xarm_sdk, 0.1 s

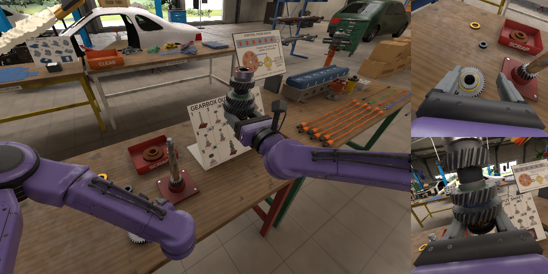R 597 -73 356, 92 40 2, 40 -92 0, 58. L 413 198 98, 53 61 -59, 75 -66 -1, 81. Base. Camera 140 3 618, 78 3 -62, 4 -100 0
right.set_servo_cartesian([596.8, -73.1, 355.7, 1.1, -88.6, -157.3])
right.set_gripper_position(520)
left.set_servo_cartesian([412.9, 198.1, 98.1, -178.8, -54.0, 47.5])
left.set_gripper_position(732)
base.move(0.0, 0.0, 0.0)

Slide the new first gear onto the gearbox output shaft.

right.set_servo_cartesian([593.8, -72.8, 361.6, 2.2, -87.8, -158.4])
right.set_gripper_position(389)
left.set_servo_cartesian([375.2, 176.6, 81.3, -180.4, -57.5, 53.3])
base.move(0.3, 0.0, 0.0)
